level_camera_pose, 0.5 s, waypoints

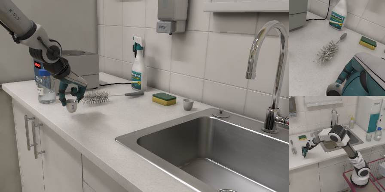R -255 291 911, -18 97 18, 71 0 70, 23, tips 15 19 124, 15 71 125, 6 44 64, -10 41 57. Camera 350, 1 28 96, 100 -3 0
R436573478482597518571500570023t500500500i500500500m500500500r500500500

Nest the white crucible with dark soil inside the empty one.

R454557482482596519571500570009t501511498i501489498m500501499r500501499
